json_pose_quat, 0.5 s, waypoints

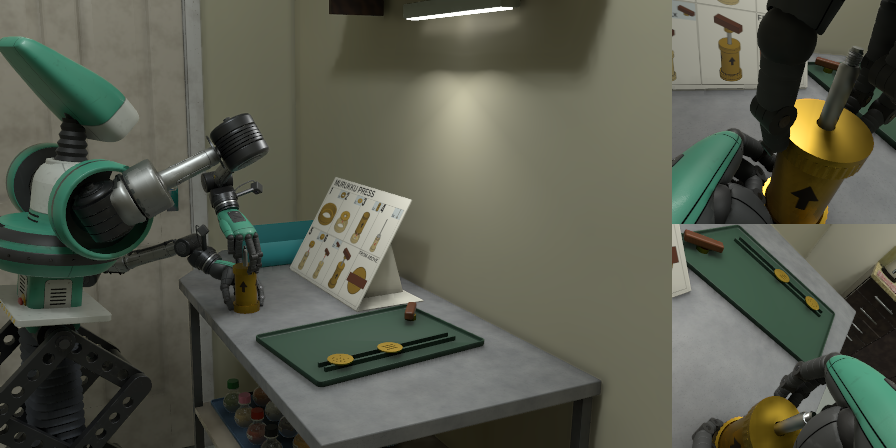R 411 -98 962, 1 0 -100, 2 -100 0, 55, tips 17 10 124, 24 79 126, 7 80 125, -10 41 57, -21 41 51. L 413 -90 864, -15 -72 -68, -98 21 0, 39, tips 14 -9 124, 15 -82 125, 6 -45 63, -10 -43 56, -22 -42 51. Base. Camera -367 -1594 1424, 56 80 -21, 82 -57 0
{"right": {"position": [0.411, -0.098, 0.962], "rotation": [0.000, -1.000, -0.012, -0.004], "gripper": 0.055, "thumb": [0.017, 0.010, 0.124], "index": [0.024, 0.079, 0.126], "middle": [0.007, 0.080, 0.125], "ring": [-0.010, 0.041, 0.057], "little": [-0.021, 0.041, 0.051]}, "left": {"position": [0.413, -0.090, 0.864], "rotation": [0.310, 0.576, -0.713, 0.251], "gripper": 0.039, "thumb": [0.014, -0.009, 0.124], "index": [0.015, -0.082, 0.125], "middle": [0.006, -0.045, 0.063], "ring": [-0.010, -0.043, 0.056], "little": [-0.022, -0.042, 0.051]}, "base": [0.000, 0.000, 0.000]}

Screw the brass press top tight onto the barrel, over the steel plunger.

{"right": {"position": [0.408, -0.097, 0.961], "rotation": [0.003, -0.871, 0.491, 0.001], "gripper": 0.040, "thumb": [0.017, 0.027, 0.123], "index": [0.023, 0.069, 0.124], "middle": [0.006, 0.070, 0.123], "ring": [-0.010, 0.043, 0.056]}, "left": {"position": [0.414, -0.091, 0.864], "rotation": [0.310, 0.577, -0.713, 0.251], "gripper": 0.024, "thumb": [0.016, -0.033, 0.121], "index": [0.017, -0.058, 0.121]}}
